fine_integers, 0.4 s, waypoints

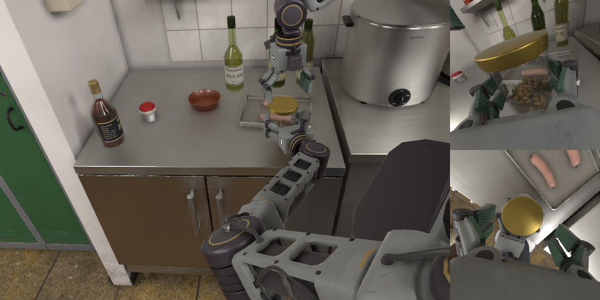R 540 -319 178, 0 0 -100, -58 -82 0, 106. L 552 -319 83, 74 -65 -14, -66 -75 -1, 83. Camera 135 457 703, 49 -59 -64, -80 -60 -7
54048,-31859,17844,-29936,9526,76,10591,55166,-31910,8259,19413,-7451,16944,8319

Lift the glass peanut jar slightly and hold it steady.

54510,-31595,16672,-29970,9513,161,10591,55139,-31894,8371,19341,-7561,16924,5972
